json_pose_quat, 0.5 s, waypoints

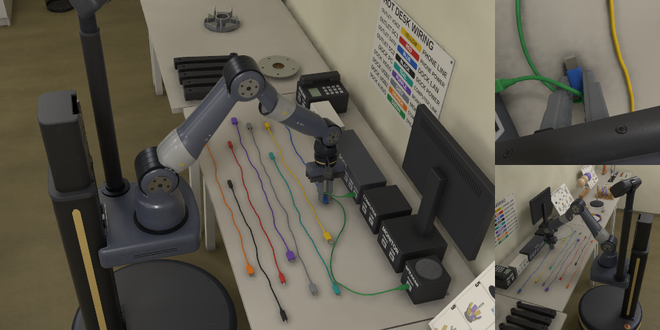R 565 -43 18, 1 -20 -98, -100 -1 0, 14. Base. Camera -40 -1261 1280, 21 73 -65, 97 -26 2
{"arm": {"position": [0.565, -0.043, 0.018], "rotation": [0.071, 0.707, -0.699, 0.075], "gripper": 0.014}, "base": [0.000, 0.000, 0.000]}

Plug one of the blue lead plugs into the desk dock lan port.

{"arm": {"position": [0.564, -0.041, 0.036], "rotation": [0.069, 0.715, -0.691, 0.079], "gripper": 0.000}}
